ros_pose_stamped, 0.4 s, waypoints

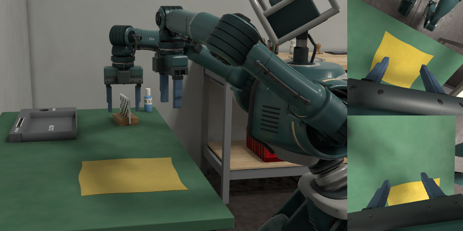R 471 -224 973, 0 1 -100, -100 3 0, 69. L 367 -31 1030, 0 0 -100, -22 98 0, 71. Base. Camera 599 1188 1285, -19 -95 -23, -98 19 1
right_pose: {position: {x: 0.4707, y: -0.2244, z: 0.9733}, orientation: {x: -0.695, y: 0.719, z: 0.002, w: 0.003}}
right_gripper: {position: 0.0689}
left_pose: {position: {x: 0.3670, y: -0.0305, z: 1.0302}, orientation: {x: 0.112, y: -0.994, z: 0.000, w: 0.000}}
left_gripper: {position: 0.0707}
base: {forward: 0.0000, left: 0.0000, turn_left: 0.000}

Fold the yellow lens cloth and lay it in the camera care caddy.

right_pose: {position: {x: 0.4729, y: -0.1842, z: 0.9458}, orientation: {x: -0.695, y: 0.719, z: 0.003, w: 0.003}}
right_gripper: {position: 0.0499}
left_pose: {position: {x: 0.4073, y: 0.0123, z: 0.9809}, orientation: {x: 0.339, y: -0.941, z: 0.000, w: 0.001}}
left_gripper: {position: 0.0497}
base: {forward: -0.0001, left: 0.0001, turn_left: 0.000}
